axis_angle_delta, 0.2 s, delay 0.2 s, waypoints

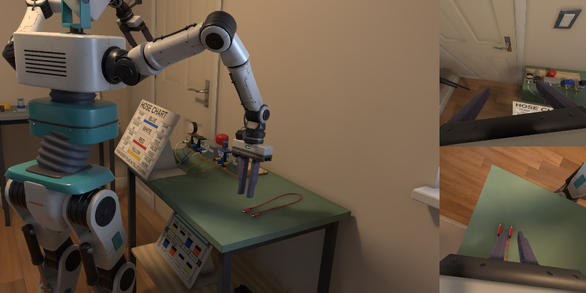R 170 -586 70, -11 4 -99, 33 94 0, 27. L 574 75 472, 58 -18 -79, -30 -95 0, 128. Base. Camera -953 -974 551, 88 38 -27, 41 -91 5

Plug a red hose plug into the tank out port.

right position: -0.4 -0.5 -0.1; rotation: -0.08 0.04 -1.00 1.5
left position: 0.0 0.0 0.0; rotation: -0.16 0.62 0.77 0.7
base: 0.0 0.0 0.0
